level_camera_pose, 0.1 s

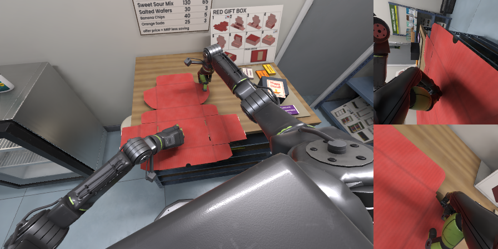R 84 561 613, 5 94 -32, -15 33 93, 28, tips 16 17 106, 16 76 108, 6 44 74, -10 40 66, -22 39 60. L -53 562 320, -6 75 66, -99 5 -15, 0, tips 13 -47 122, 21 -49 125, 4 -48 125, -12 -51 122, -28 -53 110. Base. Head -26 56. Camera 1432, 0 83 56, 100 0 0
R521640403505594468485533593028t500500500i500500500m500500500r500500500l500500500 L487640330494575566401505485000t500500500i500500500m500500500r500500500l500500500 B500500500 E500500

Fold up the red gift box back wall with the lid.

R521640403505594468485533593027i500499500 L487643330493575565401504485000t505475485i498518491m500508496r500499500
